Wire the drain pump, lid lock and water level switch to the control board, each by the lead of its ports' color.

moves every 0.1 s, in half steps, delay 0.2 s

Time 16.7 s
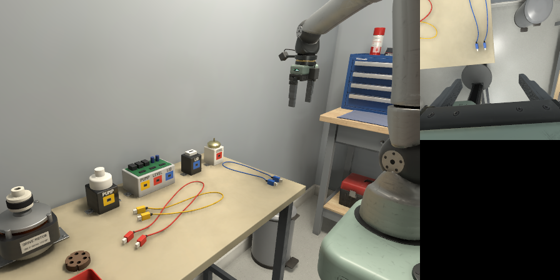C519 R579550498500600500567500574110e603464415

hold
R491504496502496501500
R476510488504490499500
R455520476508484500500
R431530463512478501500
R417536455514474502500
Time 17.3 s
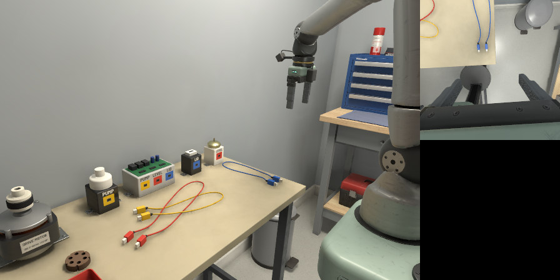C519 R575552496500600503563498577110e603464414

R411540452514472502500
R409542451514472502500
R409542451515472504460
R409542451515470506460
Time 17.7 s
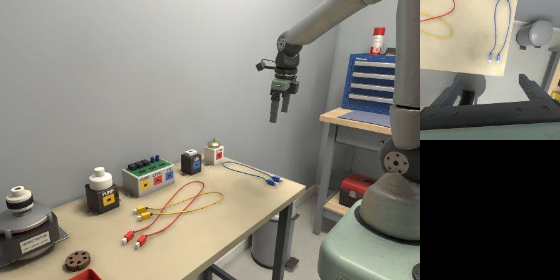C519 R557560486498599513547490588110e602463410

R407542451513470505460
R407542451513472505460
R409542451513472505460
R409542451513470507487
